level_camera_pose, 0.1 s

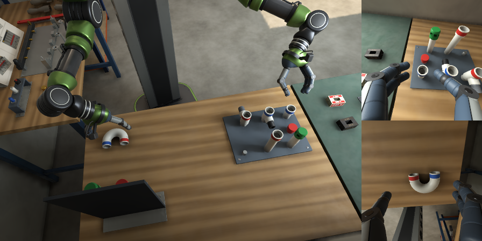R -315 700 372, 0 100 4, -99 1 -16, 126, tips 0 -72 146, 12 71 147, -12 71 147. L 382 680 502, 10 66 -74, -99 -1 -14, 48, tips 0 33 145, 12 -32 146, -12 -32 146. Base. Camera 810, -6 87 50, 100 7 0
R421675343500600504401501484126t500500500i500500500m500500500 L596670375510566426401499486048t500500500i500500500m500500500 B500500500

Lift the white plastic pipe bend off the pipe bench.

R418676343499600505401500484126 L595670374509565424401500488049t500501499i500499500m500499500
